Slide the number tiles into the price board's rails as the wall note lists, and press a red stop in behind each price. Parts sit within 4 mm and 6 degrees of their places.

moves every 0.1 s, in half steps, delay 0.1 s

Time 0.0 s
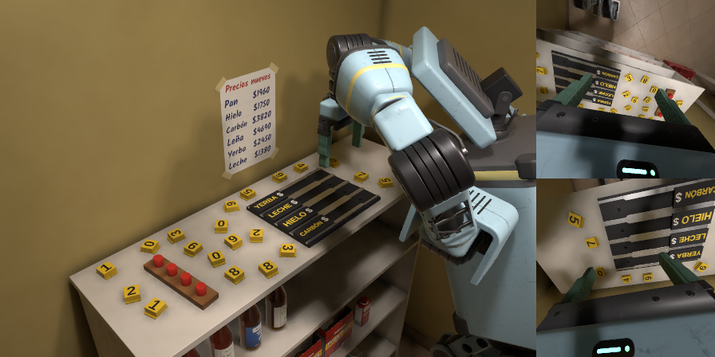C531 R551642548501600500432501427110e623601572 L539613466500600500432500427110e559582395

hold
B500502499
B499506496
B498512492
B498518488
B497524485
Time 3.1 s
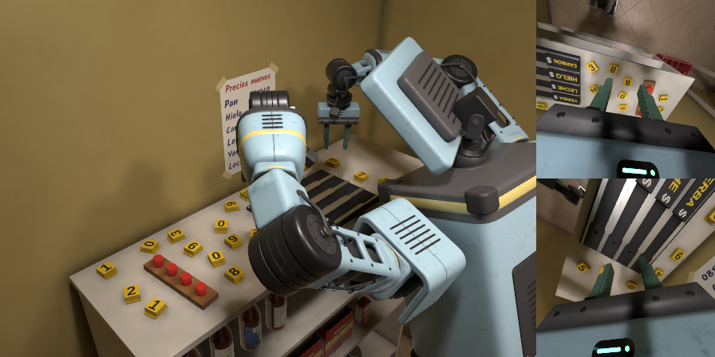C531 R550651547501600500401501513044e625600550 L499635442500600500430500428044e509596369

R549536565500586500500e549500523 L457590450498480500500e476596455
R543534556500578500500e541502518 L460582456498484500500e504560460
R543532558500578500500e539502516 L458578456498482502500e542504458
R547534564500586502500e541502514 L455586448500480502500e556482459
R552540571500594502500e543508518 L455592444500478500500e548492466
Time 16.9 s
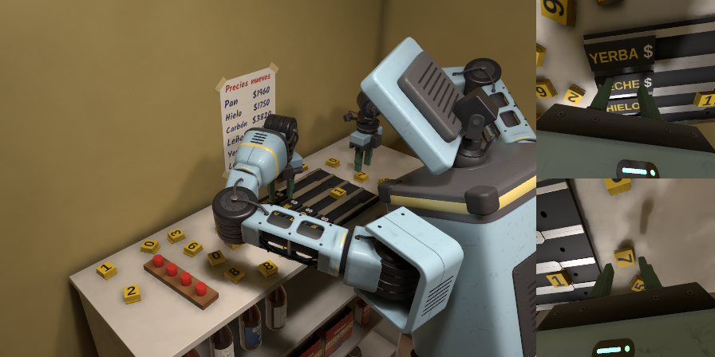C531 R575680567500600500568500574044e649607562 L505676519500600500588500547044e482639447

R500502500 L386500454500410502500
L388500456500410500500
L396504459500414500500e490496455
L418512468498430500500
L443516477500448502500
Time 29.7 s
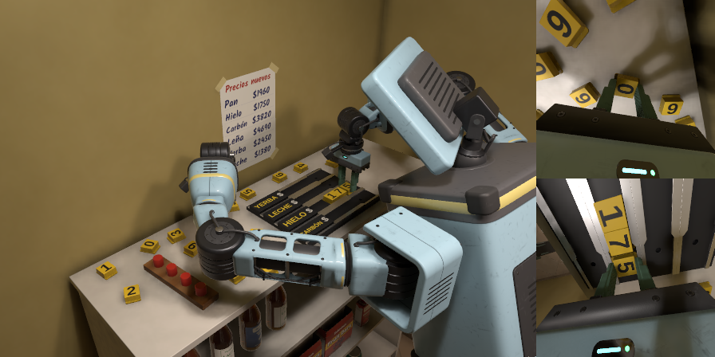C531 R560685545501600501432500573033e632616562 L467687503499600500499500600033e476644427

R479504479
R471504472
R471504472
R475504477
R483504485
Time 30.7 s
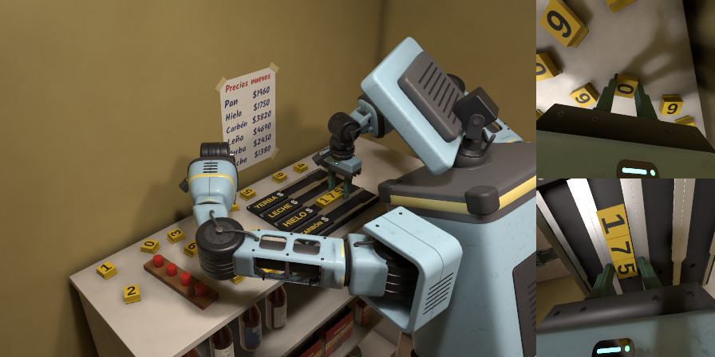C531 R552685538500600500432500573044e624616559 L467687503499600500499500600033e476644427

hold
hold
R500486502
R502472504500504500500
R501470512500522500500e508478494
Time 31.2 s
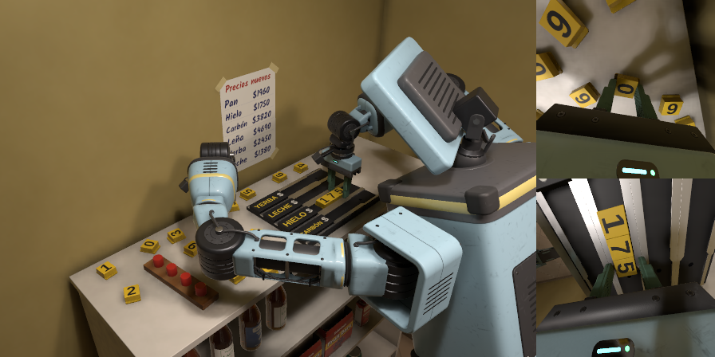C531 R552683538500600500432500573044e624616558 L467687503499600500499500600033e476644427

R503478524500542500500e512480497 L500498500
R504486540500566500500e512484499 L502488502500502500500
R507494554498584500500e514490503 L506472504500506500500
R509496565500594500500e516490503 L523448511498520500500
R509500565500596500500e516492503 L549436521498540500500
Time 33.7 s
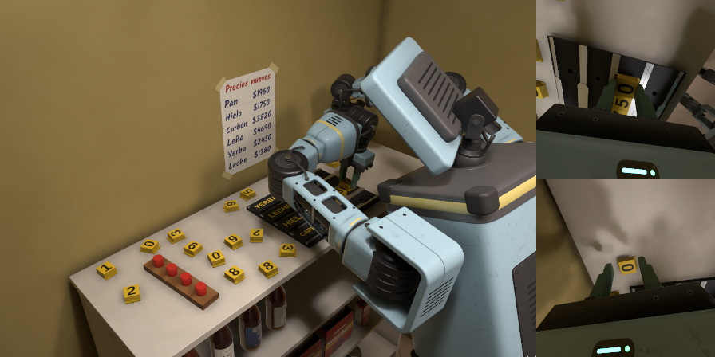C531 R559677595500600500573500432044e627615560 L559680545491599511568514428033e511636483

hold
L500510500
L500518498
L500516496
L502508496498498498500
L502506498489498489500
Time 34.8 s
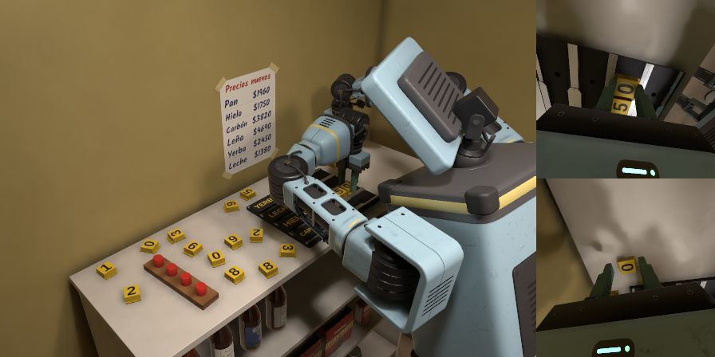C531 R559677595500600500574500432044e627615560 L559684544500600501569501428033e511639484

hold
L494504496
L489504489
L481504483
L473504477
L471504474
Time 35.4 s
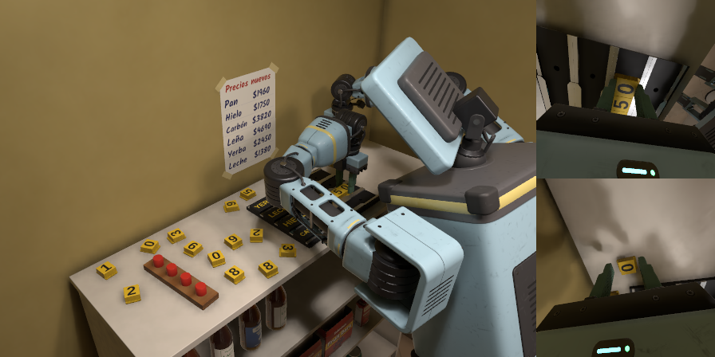C531 R559677595500600500574500432044e627615560 L556684542500600502569501428033e509640482

L473504477
L481504483
L489504489
hold
L496504498500500500511
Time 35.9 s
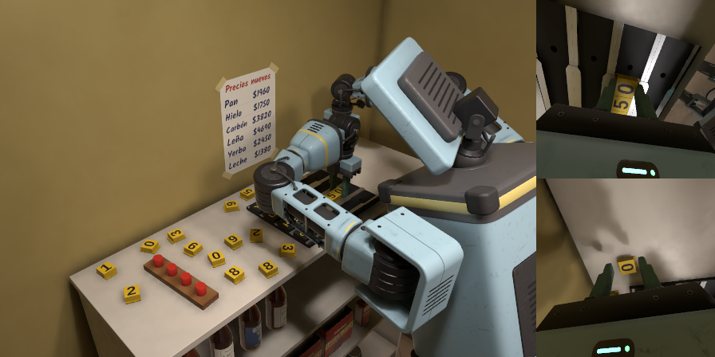C531 R559677595500600500574500432044e627615560 L552684537500600501569501428033e503640477

hold
R498500500
hold
R500500500
hold
hold
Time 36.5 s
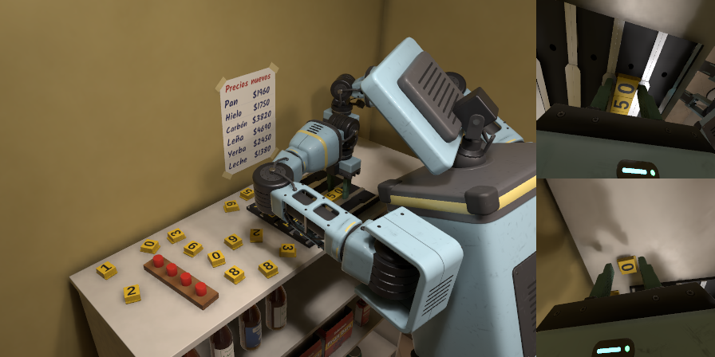C531 R559677595500600500574500432044e627615560 L551684537500600501569501428044e503640477

L500486500500502500500
L498470496500506500500
L491462486500520500500e491474488
L480464469500538500500
L465476448500562500500
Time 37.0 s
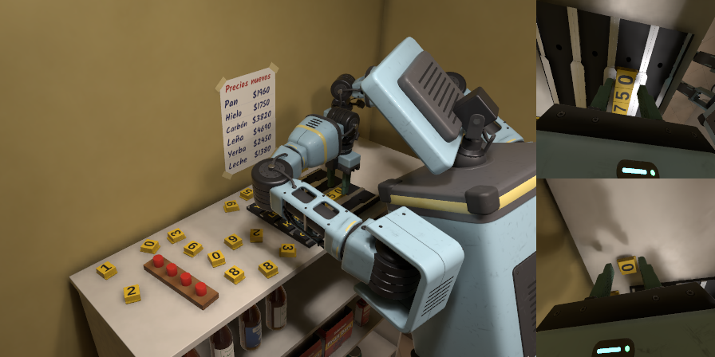C531 R559677595500600500574500432044e627615560 L550678535500600501561501421044e502637476

L454494430500580500500
L446500421500588500500
L446500419498590500500e444500423
L446500417498592500500e448488415
L446500417500592500500e453496411
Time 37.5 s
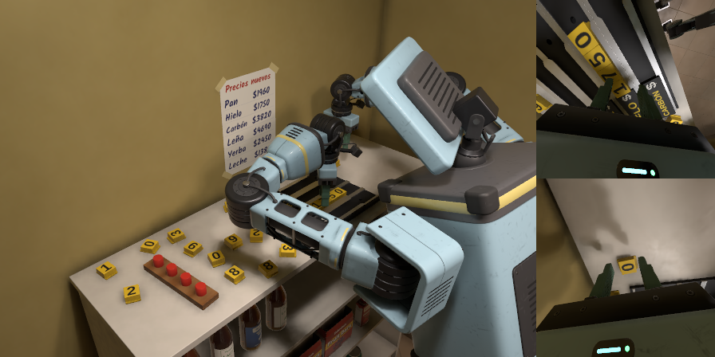C531 R559678595500600500574500432044e627615560 L537676515500600501489501401044e488637460

L446500417500590500500
L446502417498590500500
L444498417498592500500
L446500419500590500500
L448502421500590500500e483510403
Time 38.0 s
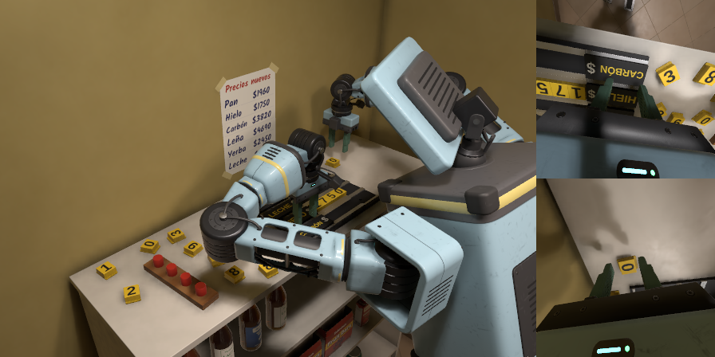C531 R559677595500600500574500432044e627615560 L522676493501600500418501442044e478640435

L450504425500588502500
L461510442500572502500
L472518461500552500500
L485522479500528500500
L494522492498510500500
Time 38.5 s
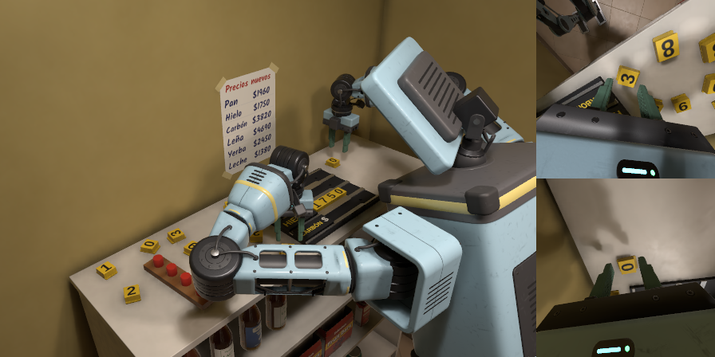C531 R559677595500600500574500432044e627615560 L511679477500600500400500503044e475643412

L500516498
L500510502
hold
hold
hold
L500504500
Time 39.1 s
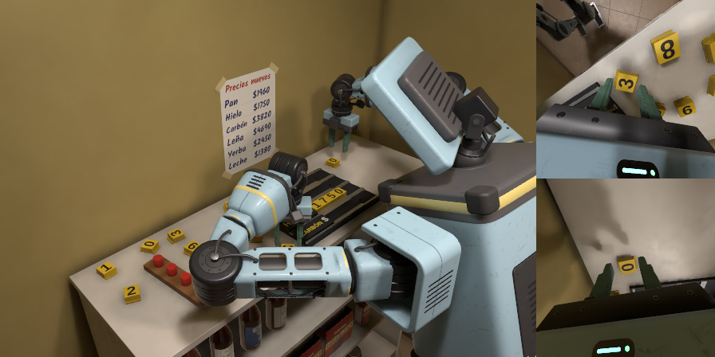C531 R559677595500600500574500432044e627615560 L511682477500600499400500505044e475645411

L500512498502502500500
L498520498
L498522500
L500516500
L500508500500500500481
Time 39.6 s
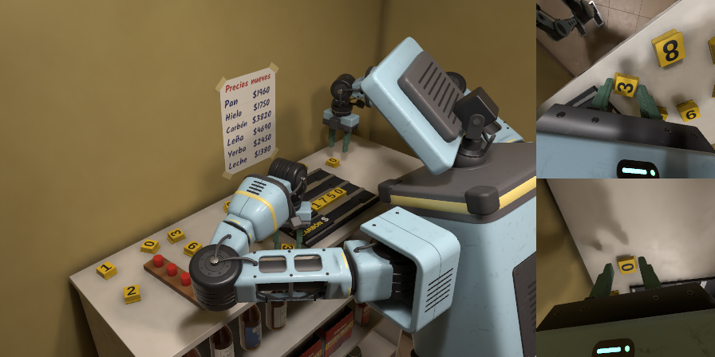C531 R559677595500600500574500432044e627615560 L511686477500600500400500506044e475647410

L500504500
hold
hold
L500498500
L502488500500498500500
L504472504500494500500
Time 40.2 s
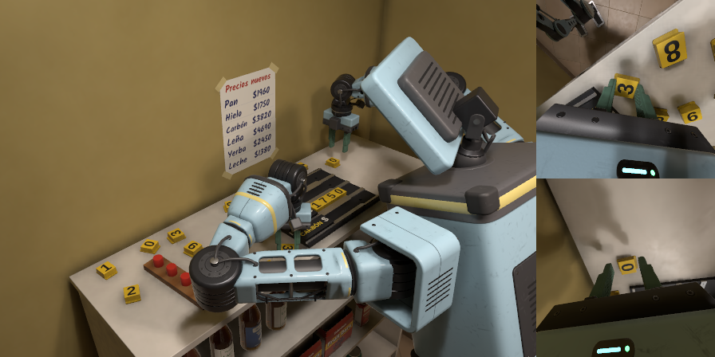C531 R559677595500600500574500432044e627615560 L511687477500600500400500506033e475647409

L515454515500480500500
L531444530498462498500e499468552
L551460551498438496500
L569484568500420496500
L578498574502412496500
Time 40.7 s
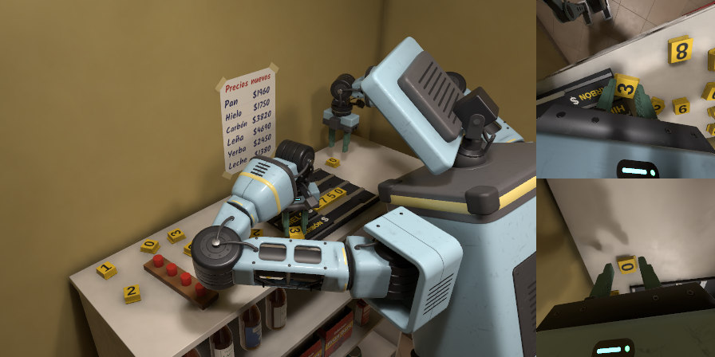C531 R559677595500600500574500432044e627615560 L518676483501600500403501477033e475641421

L580500578504408496500e523478599
L580500578504410496500
L580500578504410496500
L580500578506408496500
L580500580506408498500
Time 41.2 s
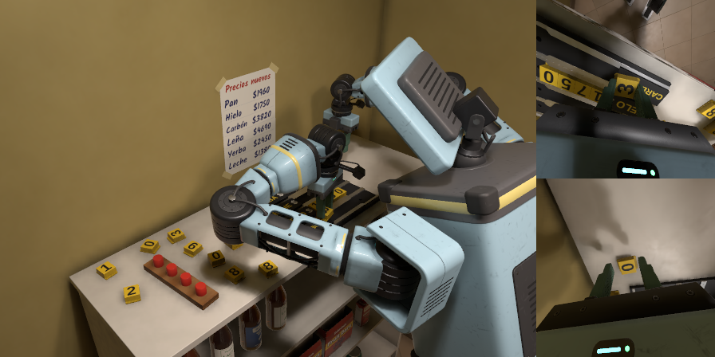C531 R559677595500600500574500432044e627615560 L539676504503600505451506413033e483636448

L578500580506410500500
L578500578506410500500
L574500576506408500500e578472580
L570502572506412502500
L555506557506428502500
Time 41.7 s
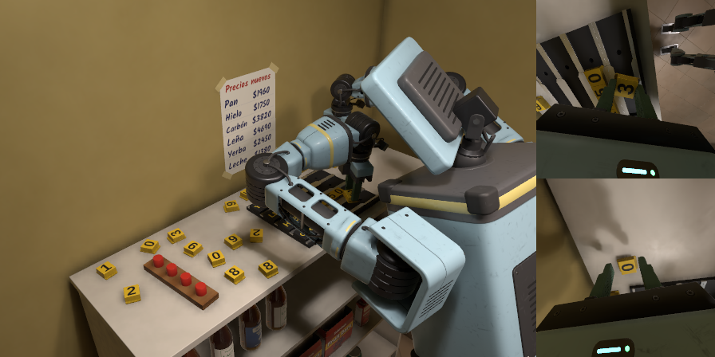C531 R559677595500600500574500432044e627615560 L560676525496599510533511406033e501630473

L538514538504448502500
L517516519502472500500
L504516506502490500500
L500512500
L500506498500500500500
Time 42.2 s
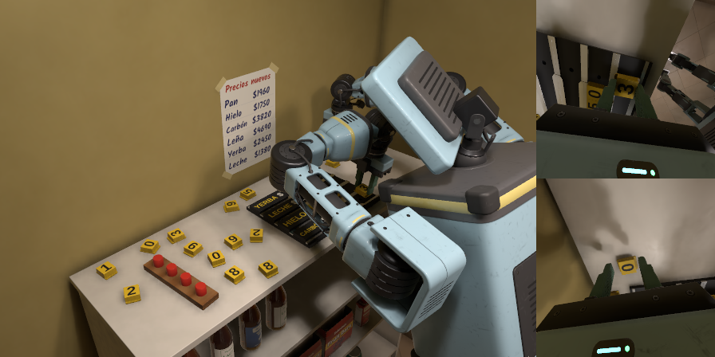C531 R559677595500600500574500432044e627615560 L569679534490599510568514428033e512629482

L500502500
hold
hold
hold
L500510500
L498520500502498500500
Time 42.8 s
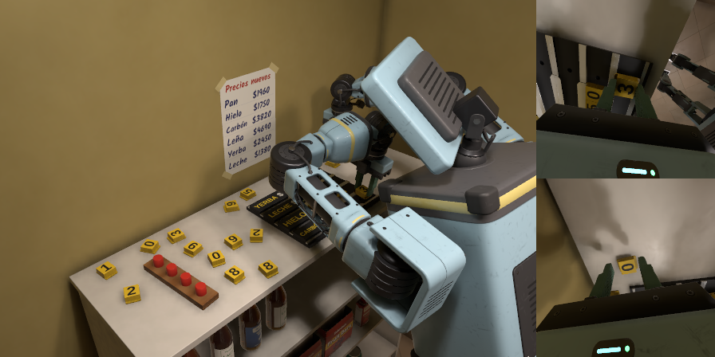C531 R559677595500600500574500432044e627615560 L569680534490599510568514428033e512630483

L500518498
L502506496498500498500
L502504498489500489500
L500506500481500483500
L498508502485500485500
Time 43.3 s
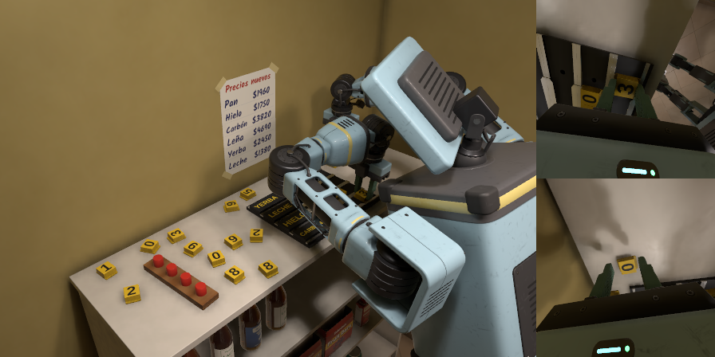C531 R559677595500600500574500432044e627615560 L569683534495600506569507428033e511632483

hold
hold
hold
hold
L494504496
L487504487
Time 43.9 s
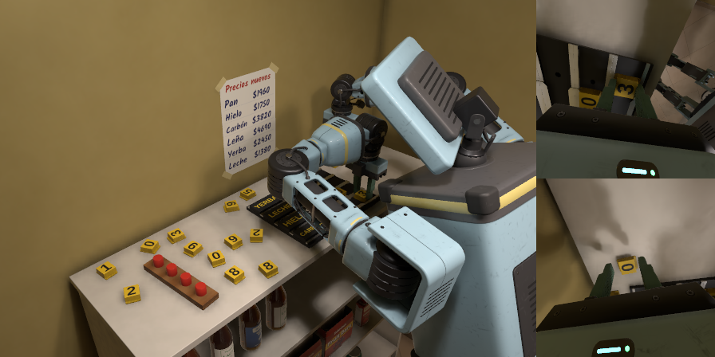C531 R559677595500600500574500432044e627615560 L569684534500600501569501428033e511635483

L477504479
L471504474
L471504474
L475504477
L483504483
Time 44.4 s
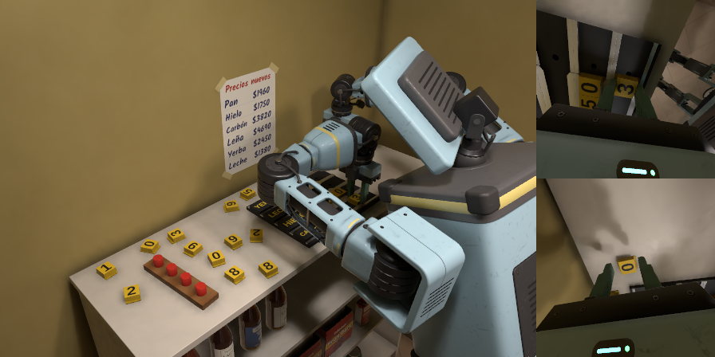C531 R559677595500600500574500432044e627615560 L563684528500600501569501427033e505635478

L488504491498500500511
hold
hold
L500500500
hold
hold
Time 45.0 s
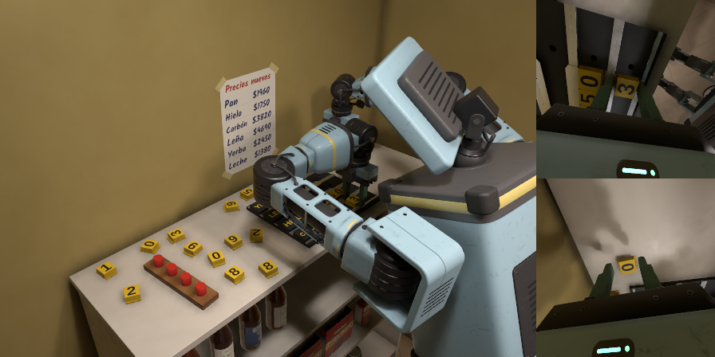C531 R559677595500600500574500432044e627615560 L561684527500600501569501427044e503635476

L500486500
L496472496
L483472483
L468480466500502500500
L445488443500504500500
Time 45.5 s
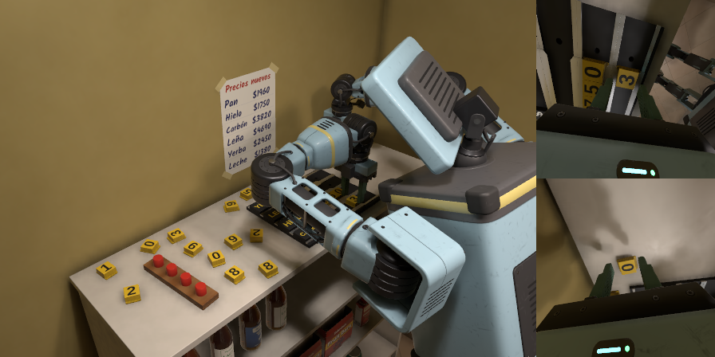C531 R559677595500600500574500432044e627615560 L559679524500600501569501427044e501633474

L428496422500506500500e432498418
L418500412500506500500e429502402
L417500410500504500500e435506393
L415500409498504500500
L415500409498506500500
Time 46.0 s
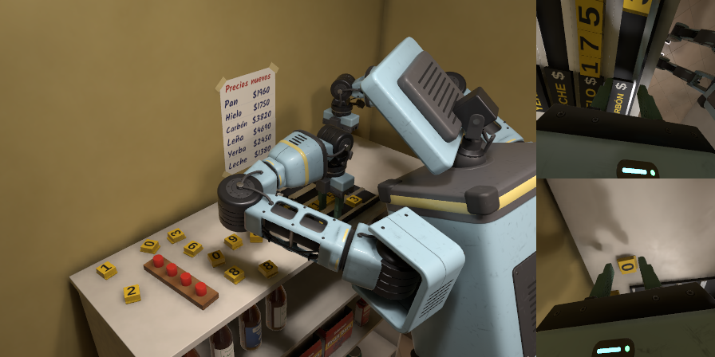C531 R559677595500600500574500432044e627615560 L539678503500600502565501424044e485633452

L413502409498506500500
L415500409498506500500
L415500407498504500500
L416500412498504500500
L416500414498506500500
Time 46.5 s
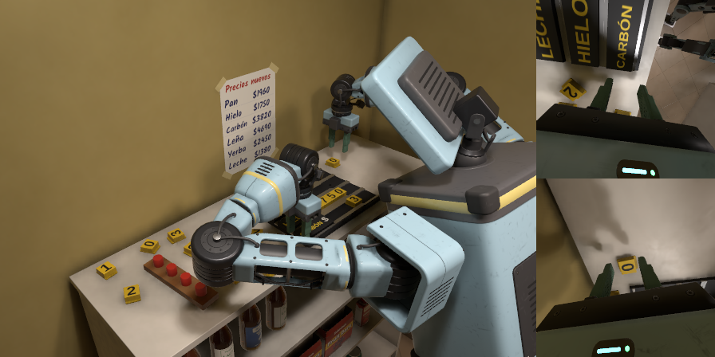C531 R559677595500600500574500432044e627615560 L515678478500600501562500421044e476638417

L422502418
L439506435500504502500
L456510454
L477512477
L492514494
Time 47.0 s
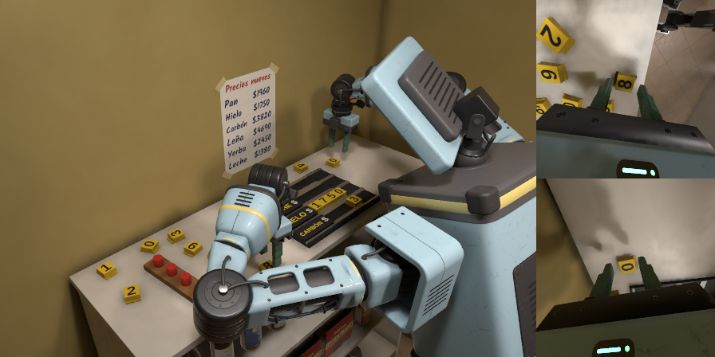C531 R559677595500600500574500432044e627615560 L499680460500600500559500419044e480642388

L498510500
hold
L500502500
hold
hold
hold
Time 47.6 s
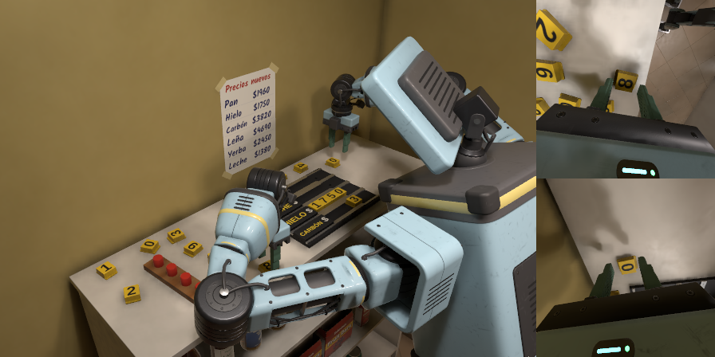C531 R559677595500600500574500432044e627615560 L499682460500600500559500419044e480642386

L500506500
L500512500
L500518500
L500522500
L500516500
L500508500500500498480
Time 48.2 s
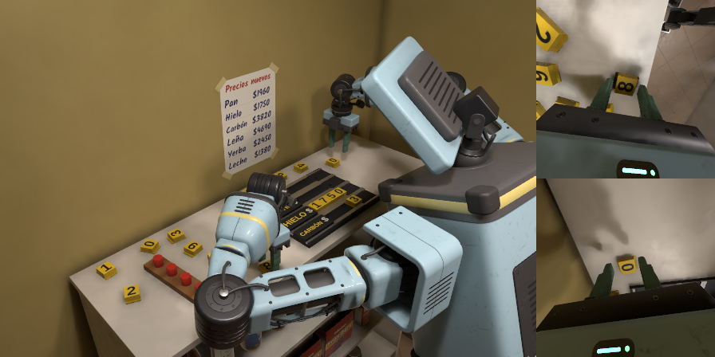C531 R559677595500600500574500432044e627615560 L499685460500600500559500419044e481643386

L500504500
L500502500500500500500
hold
L500498500
L502488502
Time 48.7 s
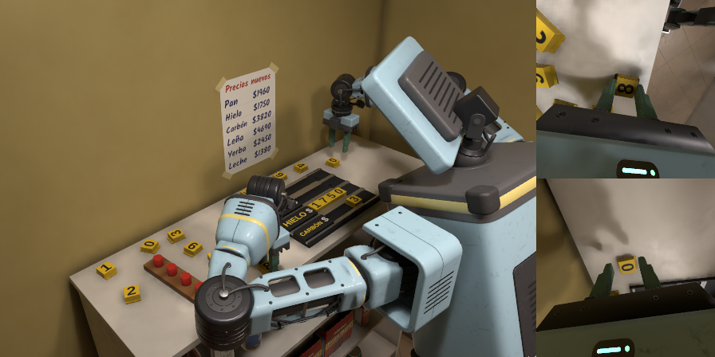C531 R559677595500600500574500432044e627615560 L499687460500600500559500419033e481644386

L504472506
L517448519e488478529
L536436538502498502500
L561448565502496502500
L582472586502496502500
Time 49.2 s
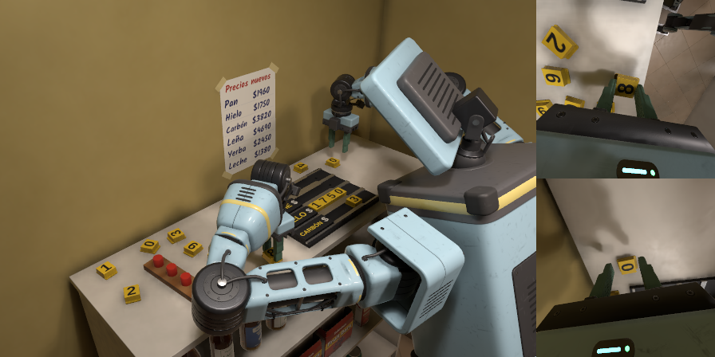C531 R559678595500600500574500432044e627616560 L502677464499600501559501419033e478640393

L593492597504496502500
L597498601506496502500e504476646
L597500601506494502500e520472647
L597500601506494502500e535474644
L597502601504496502500e551478643
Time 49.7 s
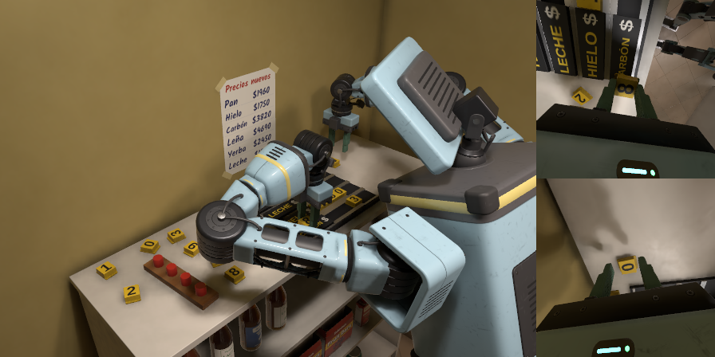C531 R559677595500600500574500432044e627615560 L526673490497600504563505422033e478632431

L597500603506496504500
L597502601506494504500
L595500601506494502500
L591502599506496502500
L587504595506496502500
